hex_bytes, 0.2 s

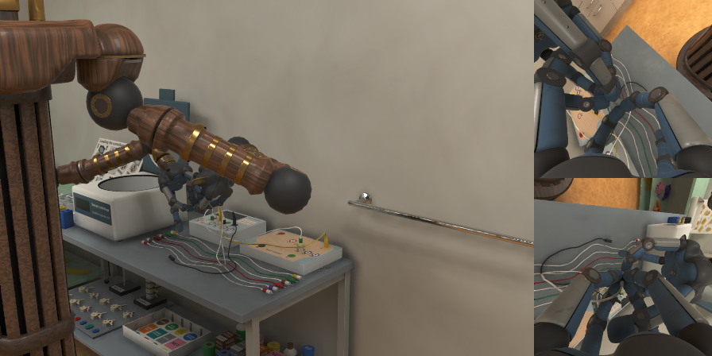R -228 524 1800, -49 71 51, 14 -51 85, 10, tips 0 -16 180, 13 0 180, 0 14 180, -16 0 180. L -248 555 1819, 51 71 -49, -69 0 -72, 0, tips 0 7 163, 116 0 177, 0 -8 164, -116 0 177. Base. Camera 755, 0 24 97, 100 1 0

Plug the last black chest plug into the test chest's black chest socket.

800800800800800800FFF8008E37866E27FB74E7FF72075791D802752800800800800800800FFF800800800800800800800800800800800800800800800
